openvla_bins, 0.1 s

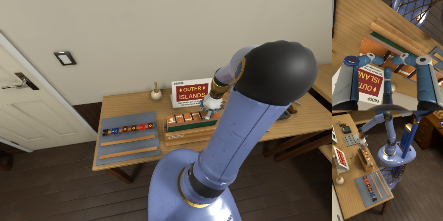R 224 18 709, 0 60 80, -99 13 -10, 21, tips 0 -19 133, 16 9 133, -16 9 133. Base. Head -10 54. Camera 1596, 0 -59 -81

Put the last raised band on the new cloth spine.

126 128 128 128 128 128 38 128 128 128 128 128 128 128 128 128 128 128 128 128 128
